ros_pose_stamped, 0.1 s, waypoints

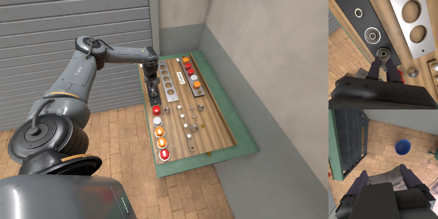R 362 -336 267, 0 0 -100, 0 -100 0, 94. L 454 571 107, 0 0 -100, 47 -88 0, 23. Base. Head 55 61. Camera 197 54 832, 27 40 -87, 82 -57 0
right_pose: {position: {x: 0.3624, y: -0.3359, z: 0.2672}, orientation: {x: -1.000, y: 0.000, z: 0.000, w: 0.000}}
right_gripper: {position: 0.0940}
left_pose: {position: {x: 0.4536, y: 0.5710, z: 0.1069}, orientation: {x: -0.970, y: -0.244, z: 0.001, w: 0.002}}
left_gripper: {position: 0.0230}
base: {forward: 0.0000, left: 0.0000, turn_left: 0.000}
head: {pan: 0.968, tilt: 1.065}

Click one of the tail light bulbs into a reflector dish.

right_pose: {position: {x: 0.3629, y: -0.3365, z: 0.2676}, orientation: {x: -1.000, y: 0.000, z: 0.000, w: 0.000}}
left_pose: {position: {x: 0.4550, y: 0.5712, z: 0.0869}, orientation: {x: -0.971, y: -0.239, z: -0.002, w: 0.000}}
left_gripper: {position: 0.0000}
head: {pan: 0.958, tilt: 1.065}
